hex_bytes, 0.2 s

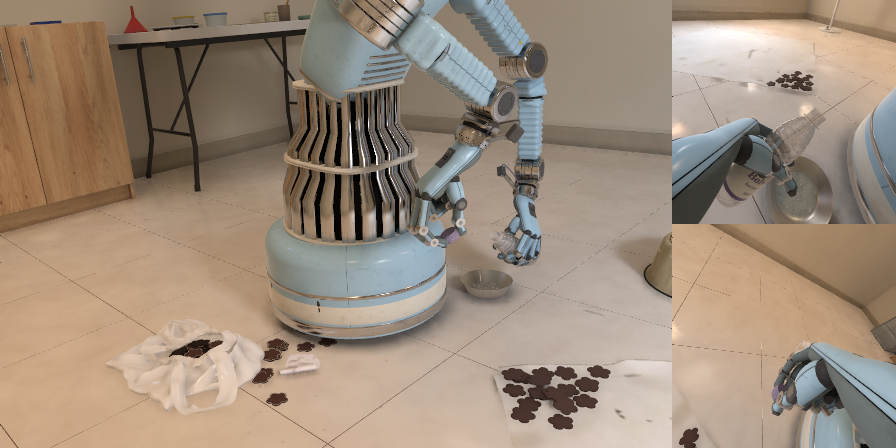R 177 380 1015, 36 93 4, -92 36 -15, 22, tips 15 70 128, 25 108 129, 6 108 129, -9 65 58, -21 62 51. L 399 622 1493, -69 70 18, -24 -46 86, 17, tips 15 -64 128, 25 -102 127, 6 -92 128, -11 -109 122, -28 -126 107. Camera 739, -2 32 95, 100 7 0

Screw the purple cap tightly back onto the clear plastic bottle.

800800800800800800F09800800800800800800800800800800800800800800800A7A63376A8618BB923FA7800800800800800800800800800800800800800800800
